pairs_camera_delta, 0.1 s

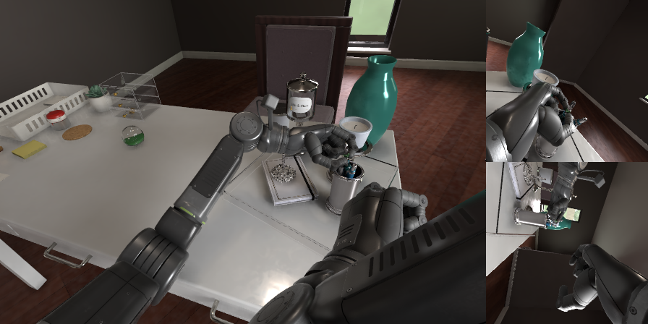R 211 87 319, 93 14 33, -7 -82 56, 30, tips 16 16 107, 16 78 108, 6 43 74, -10 40 66, -21 39 59. L 215 0 520, 69 66 -30, -71 56 -42, 2, tips 19 -34 107, 21 -56 108, 7 -45 62, -10 -44 56, -22 -42 51. Camera 479, -7 -77 -63

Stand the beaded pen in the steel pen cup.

R: position x=+0 y=+0 z=+0 grip=-1 thumb thumb_x=+0 thumb_y=+0 thumb_z=+1 index index_x=+0 index_y=+0 index_z=+0 middle middle_x=+0 middle_y=+0 middle_z=+0 ring ring_x=+0 ring_y=+1 ring_z=+0 little little_x=+0 little_y=+0 little_z=+0 | L: position x=+0 y=+0 z=+0 grip=+2 thumb thumb_x=+0 thumb_y=+2 thumb_z=-1 index index_x=+1 index_y=-2 index_z=-1 middle middle_x=+0 middle_y=+0 middle_z=+0 ring ring_x=+0 ring_y=+0 ring_z=+0 little little_x=+0 little_y=+0 little_z=+0
